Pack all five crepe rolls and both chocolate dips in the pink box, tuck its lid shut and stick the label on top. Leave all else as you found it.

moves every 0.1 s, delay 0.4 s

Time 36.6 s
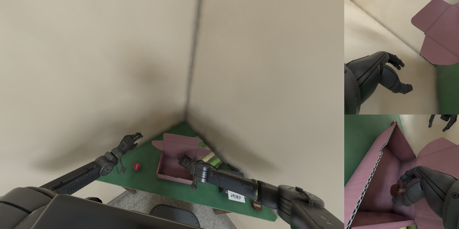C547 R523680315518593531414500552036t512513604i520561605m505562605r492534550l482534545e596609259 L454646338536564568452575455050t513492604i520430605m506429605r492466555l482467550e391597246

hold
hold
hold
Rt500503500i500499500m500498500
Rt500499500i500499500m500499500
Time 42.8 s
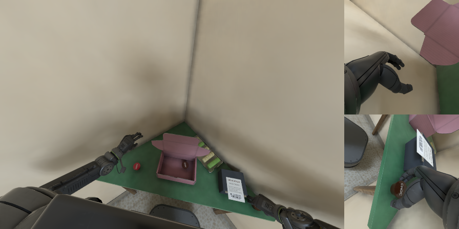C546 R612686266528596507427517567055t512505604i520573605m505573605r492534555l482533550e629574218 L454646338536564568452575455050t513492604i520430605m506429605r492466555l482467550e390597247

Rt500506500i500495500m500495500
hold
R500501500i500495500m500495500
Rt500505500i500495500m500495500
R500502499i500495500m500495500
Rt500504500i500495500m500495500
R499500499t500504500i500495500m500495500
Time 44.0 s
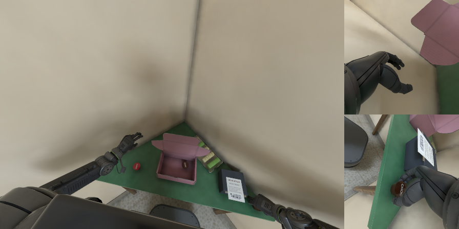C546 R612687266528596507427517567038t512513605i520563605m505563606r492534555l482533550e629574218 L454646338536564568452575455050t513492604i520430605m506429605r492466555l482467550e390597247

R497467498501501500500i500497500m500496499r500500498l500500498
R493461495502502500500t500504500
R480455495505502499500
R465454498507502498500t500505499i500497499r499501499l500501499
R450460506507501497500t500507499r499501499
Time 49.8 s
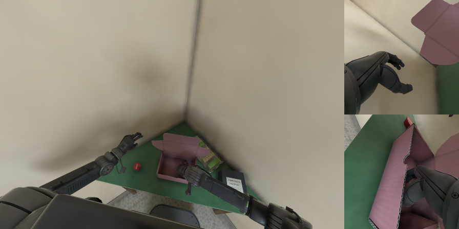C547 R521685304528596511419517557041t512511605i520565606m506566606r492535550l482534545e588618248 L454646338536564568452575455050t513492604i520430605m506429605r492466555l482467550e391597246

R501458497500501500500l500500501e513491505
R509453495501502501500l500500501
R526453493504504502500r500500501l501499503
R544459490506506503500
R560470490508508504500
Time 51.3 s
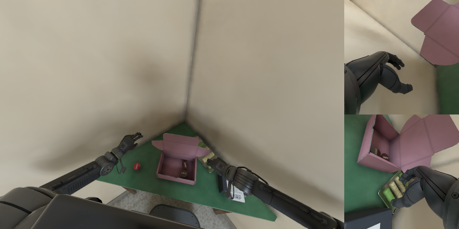C546 R565661306520596521432497573052t513507605i520572606m506571606r492534555l482533550e621592230 L454646338536564568452575455050t513492604i520430605m506429605r492466555l482467550e390597247

R474528541498505501500
R477524527
R483520515499502500500
R491513506
hold
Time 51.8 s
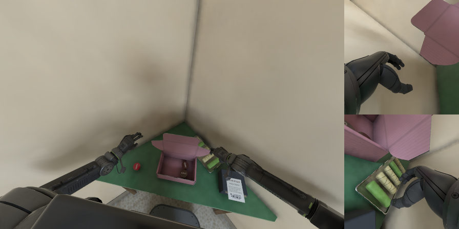C547 R567671325517597519441494580052t513507605i520572606m506571606r492534555l482533550e614600242 L454646338536564568452575455050t513492604i520430605m506429605r492466555l482467550e390597246

hold
hold
hold
R500507499t500502500i499498500m500497500
R500514499500501500500t500505500i499496500m500495500
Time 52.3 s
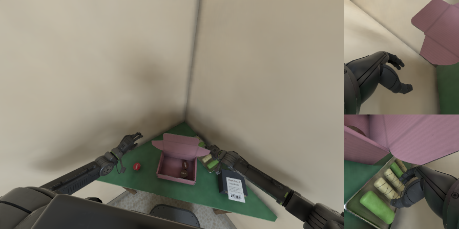C547 R563676329517597518442495582052t513507605i520572606m506571606r492534555l482533550e609605247 L454646338536564568452575455050t513492604i520430605m506429605r492466555l482467550e390597246

R500521499m500495500
R500523499t500504500i500496500m500495500
R500520499t500499500i500499500m500499500
R500515499t500504499i500498499m500497499
Rt500501500i500497500m500499500
Rt500503500i500498500m500498500
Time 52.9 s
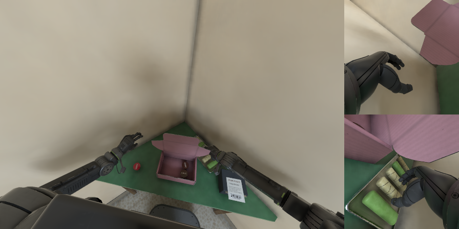C547 R563680329517597517443495582044t513511605i520568606m506567606r492534555l482533550e606607247 L454646338536564568452575455050t513492604i520430605m506429605r492466555l482467550e390597246

R500501499t500505500i500497500m500497500r500500498l500500498
Rt500501500i500499500m500501500r499500500l500499500
Rt500499500m500501500
Ri500501500m500502500l500500501
Rt500504500i500495500m500495500r500500501
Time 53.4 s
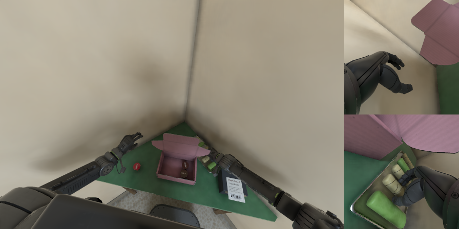C547 R563685329517597518443495582038t513514604i520565606m505564605r492534555l482533550e604609247 L454646338536564568452575455050t513492604i520430605m506429605r492466555l482467550e390597246

R500500499
R501501499i500495500m500495500
Rt500504500i500494500m500495500
R501501499t500504500i500494500m500495500
R500501499t500499500i500499500m500499500
Rt500504499i500498499m500498499r500500499
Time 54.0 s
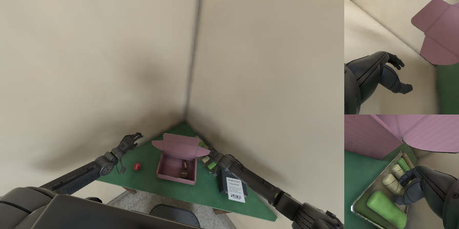C547 R563685329517597518443495582029t513518604i520560606m505560605r491534555l482533550e604609247 L454646338536564568452575455050t513492604i520430605m506429605r492466555l482467550e390597246

Rt500506499r500500497l500500498
R501497498t501508499i500497499m500497499
R501492498
R501484498t501506499i500496499r500500498l501500498
R500477499t500505499r500500498
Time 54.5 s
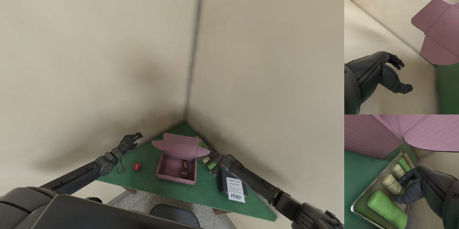C547 R563686329517597518443495582025t513520604i520557605m506557605r491534555l482533549e604609247 L454646338536564568452575455050t513492604i520430605m506429605r492466555l482467550e390597246

R502472496501499502500l500500498
R507469489502498506500
R512467478504496511500
R516465466506494516500r500501499l500501499
R513464455508491517500
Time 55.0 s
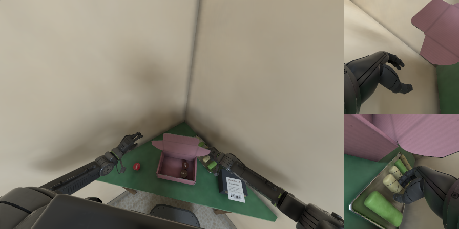C547 R563680329517597518443495582023t513521604i520556605m506557605r492533551l482533546e607606246 L454646338536564568452575455050t513492604i520430605m506429605r492466555l482467550e390597246

R503463447510489514500t501506499m500496499
R484467447510487506500
R463473453510485498500
R446480464508483491500
R435487477507483488500
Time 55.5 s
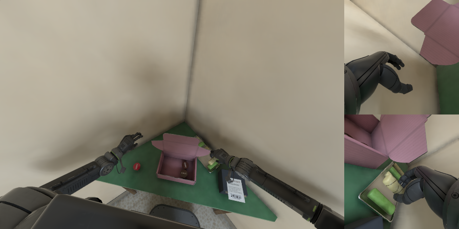C547 R567666317498596526439478576023t513521604i520556605m506556605r492534550l482534545e620594234 L454646338536564568452575455050t513492604i520430605m506429605r492466555l482467550e390597246

R430492489504482488500
R428497499502481491500
R428499506500480493500
R429502511498479495500
R430504514497479497500
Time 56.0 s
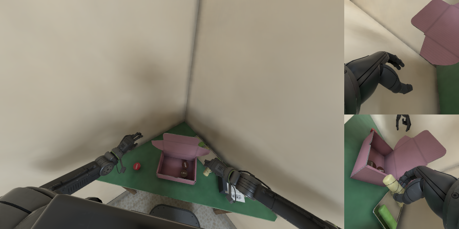C546 R548659304499593536422477558022t513521604i520556605m506556605r492534550l482534545e618598227 L454646338536564568452575455050t513492604i520430605m506429605r492466555l482467550e390597247

R431505517496478499500
R435506518495479500500
R441506518495481500500
R452507515496485501500
R464506512497489501500
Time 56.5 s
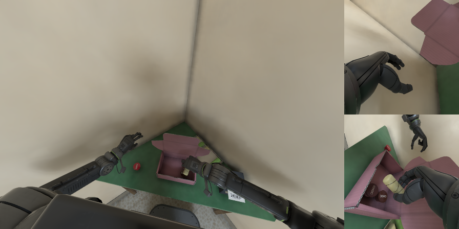C547 R519660308496594534407484534022t513521604i520556605m506556605r492534550l482534545e605608248 L454646338535564568452575455050t513492604i520430605m506429605r492466555l482467550e390597246

R478505508498493501500
R489503504
R496501501
hold
hold
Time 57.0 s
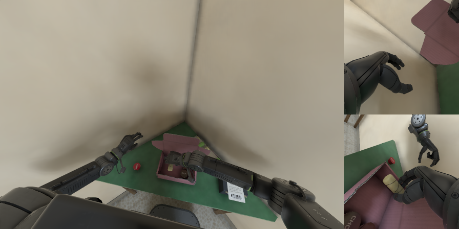C547 R500663313490596527402485515022t513521604i520556605m506556605r492534550l482534545e592608266 L454646337536564568452575455050t513492604i520430605m506429605r492466555l482467550e391597246

hold
R500510500
R500522500
R500537501
R500545502
R500546503
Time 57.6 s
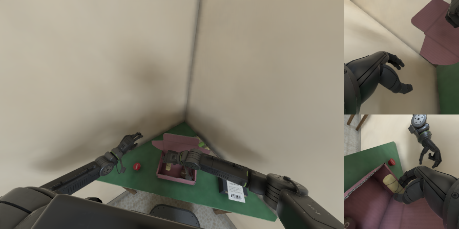C547 R499664314489596527402485514022t513521604i520556605m506556605r492534550l482534545e591608267 L454646338536564568452575455050t513492604i520430605m506429605r492466555l482467550e391597246

R499542502
R500532502
R500521501
R501511500
hold
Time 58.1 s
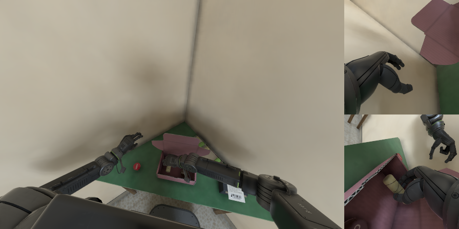C547 R498680315489596526402485514022t513521604i520556605m506556605r492534550l482534545e585610268 L454646338536564568452575455050t513492604i520430605m506429605r492466555l482467550e391597246

hold
hold
hold
R500499499t500503499i500499500m500499500
Rt500499500i500500501m500499500
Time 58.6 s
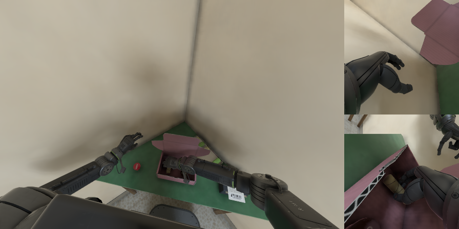C547 R498686316489596527402485514022t513521604i520556605m506556605r492534550l482534545e582611269 L454646337536564568452575455050t513492604i520430605m506429605r492466555l482467550e391597246

R500498499i500501500m500501500
R501496499t500498500i500502500m500502500
R501491498t500498500i500503500m500503500
R501485498t500497500i500503500m500503500
R501475497t500495500i500506500m500507500r500500502l500500501
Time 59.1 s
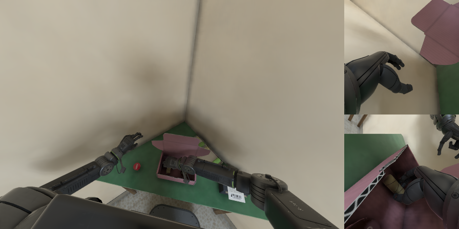C547 R498686316489596527402485514024t513520605i520557606m506556605r492534550l482534545e582611269 L454646338536564568452575455050t513492604i520430605m506429605r492466555l482467550e391597246

R504468496l500499503
R511464491501502500500
R522464487502506499500r500500502l501499503
R537467482504510498500
R549470479505514497500t499499500m499500500r500500502
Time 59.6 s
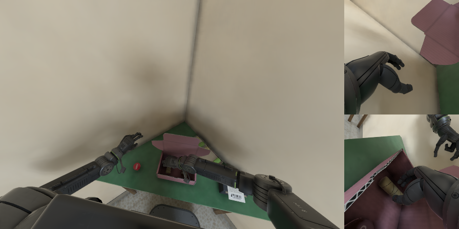C547 R499679315489596527402485514035t513516605i520563605m506563605r492534551l482534546e585610268 L454646338536564568452575455050t513492604i520430605m506429605r492466555l482467550e391597246

R557474479506516497500r500500502l500500501
R561478480506517497500l500500501
R564481483505517497500
R565483486504516497500
R567485489503515497500
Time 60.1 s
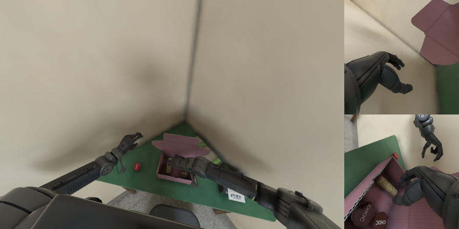C547 R512666309495595532404486526038t513514604i520564605m505565605r492534554l482533549e599610253 L454646338536564568452575455050t513492604i520430605m506429605r492466555l482467550e391597246

R567487493503514497500
R568490497502514498500
R568492502501514499500
R568495506499514499500
R567499511498515499500
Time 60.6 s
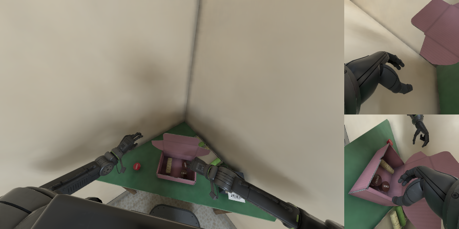C546 R538660305506593537412488546038t512514604i520564605m505565605r492534555l482533550e614602235 L454646338536564568452575455050t513492604i520430605m506429605r492466555l482467550e390597246

R562505518496516500500
R554512524495518501500
R535522529493520502500
R515531531493521503500
R497535528493519503500e473537521
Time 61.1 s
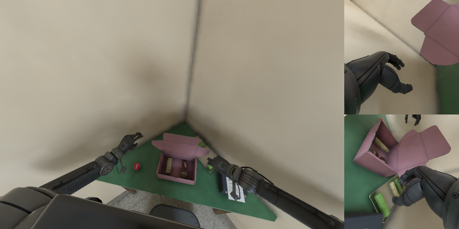C546 R565658308514593533423489562038t512514604i520564605m505565605r492534555l482533550e622590228 L454646338536564568452575455050t513492604i520430605m506429605r492466555l482467550e390597247

R486536522494516502500e470537519
R484530515496511501500
R487523509498507501500
hold
R497506501
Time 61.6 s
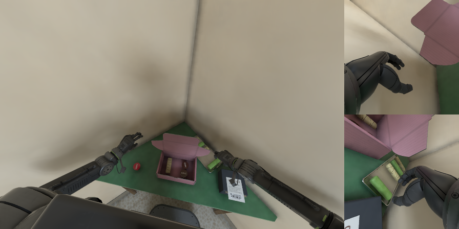C547 R572670319517596520442494581038t512514604i520564605m505565605r492534555l482533550e616599234 L454646338536564568452575455050t513492604i520430605m506429605r492466555l482467550e390597246

R499502499
hold
hold
hold
R502497499498500500500
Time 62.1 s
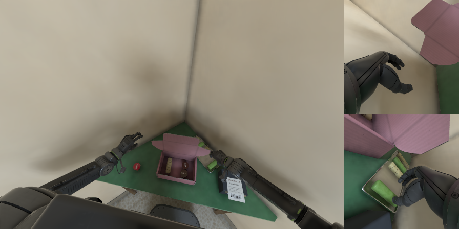C546 R569676321518597517447495585038t512514604i520564605m505565605r492534555l482533550e611605236 L454646338536564568452575455050t513492604i520430605m506429605r492466555l482467550e390597246

R504496498496499501500
R506497496493499501500
R506500494491499502500
R505498494489499502500
R503496494489499503500
R501497496492499502500
R500502498
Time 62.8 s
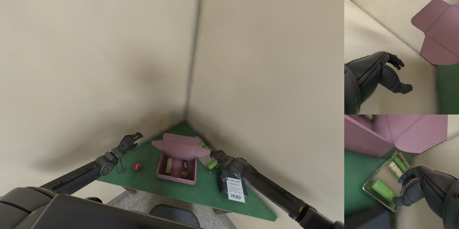C546 R570675320517598513446498584038t512514604i520564605m505565605r492534555l482533550e613602238 L454646338536564568452575455050t513492604i520430605m506429605r492466555l482467550e390597246

R500504498
R500503499499500501500
hold
hold
hold
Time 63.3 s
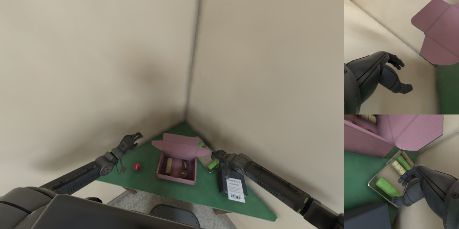C547 R571675318514599502445506583038t512514604i520564605m505565605r492534555l482533550e614600241 L454646338536564568452575455050t513492604i520430605m506429605r492466555l482467550e390597246

hold
R500507499
R500515499500501500500
R500521499
R500523499
R500520499
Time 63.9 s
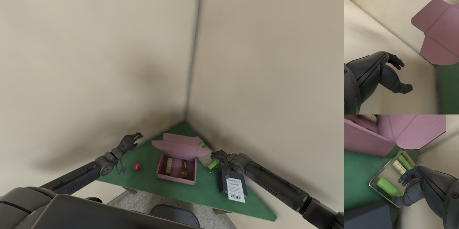C547 R571676318514599501445507583038t512514604i520564605m505565605r492534555l482533550e614600242 L454646338536564568452575455050t513492604i520430605m506429605r492466555l482467550e390597246

R500515499
hold
R500504499
hold
hold
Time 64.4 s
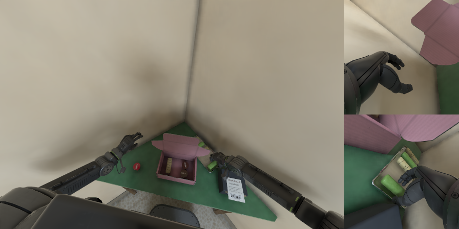C547 R571684318514599501446507584038t512514604i520564605m505565605r492534555l482533550e611603242 L454646338536564568452575455050t513492604i520430605m506429605r492466555l482467550e390597246

hold
R500500499t500503500i500497500m500497500
R500501500t500505500i500495500m500495500
R499501500t500505500m500495500
R499501501t500505500i500495500m500495500
R499501501t500504500i500495500m500495500
